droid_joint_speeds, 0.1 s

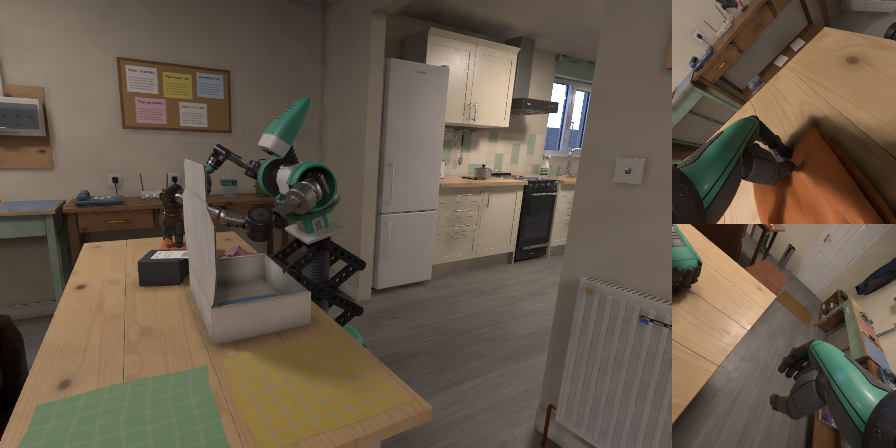R joints -20 89 61 138 81 -83 48, 432 -276 962, -1 0 -100, 100 0 -1, 34, tips 15 22 125, 21 71 125, 4 71 125, -12 71 122, -27 73 110. L joints 79 27 -54 81 86 -87 -49, 566 52 818, 1 9 -100, 8 99 10, 0, tips 15 -37 125, 21 -50 125, 8 -50 126, -12 -47 122, -27 -49 109. Torso joints 140. Base. Camera 688 1524 1205, -46 -86 -21, -88 47 3

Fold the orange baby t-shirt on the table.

[0.00, 0.00, 0.00, 0.00, 0.00, 0.00, 0.00, 0.65, 0.000, 0.000, 0.000, 0.000, 0.000, 0.000, 0.000, 0.000, 0.000, 0.000, 0.000, 0.000, 0.000, 0.000, 0.000, 0.00, 0.00, 0.00, 0.00, 0.00, 0.00, 0.00, 1.00, 0.000, 0.000, 0.000, 0.000, 0.000, 0.000, 0.000, 0.000, 0.000, 0.000, 0.000, 0.000, 0.000, 0.000, 0.000, 0.000, 0.000, 0.000, 0.00]
